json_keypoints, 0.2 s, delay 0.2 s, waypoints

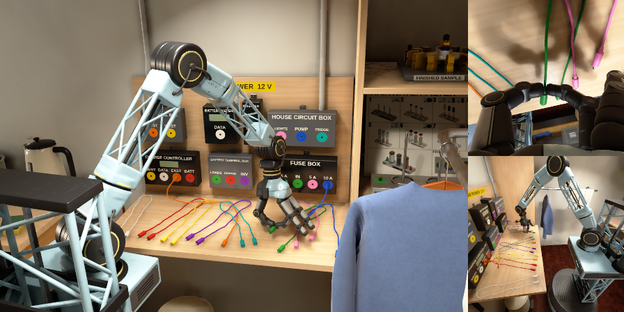R 584 -335 46, -16 -10 -98, -13 -98 12, 0, tips 0 -15 157, 30 116 165, 0 9 160, -30 113 166. Base. Camera -755 -720 836, 87 34 -35, 35 -94 -5
{"arm": {"points": [603.0, -322.7, 164.1, 585.2, -324.8, 45.0, 582.6, -344.5, 47.4], "thumb": [0.0, -14.6, 157.2], "index": [30.3, 115.5, 164.8], "middle": [0.0, 8.6, 159.9], "ring": [-30.3, 113.4, 166.4]}, "base": [0.0, 0.0, 0.000]}

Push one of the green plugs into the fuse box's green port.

{"arm": {"points": [602.2, -322.9, 172.2, 584.7, -324.7, 53.1, 583.1, -344.5, 55.3], "thumb": [0.0, -13.5, 157.8], "index": [30.3, 114.5, 165.2], "middle": [0.0, 4.4, 157.1], "ring": [-30.3, 118.7, 161.6]}, "base": [0.1, 0.0, 0.001]}
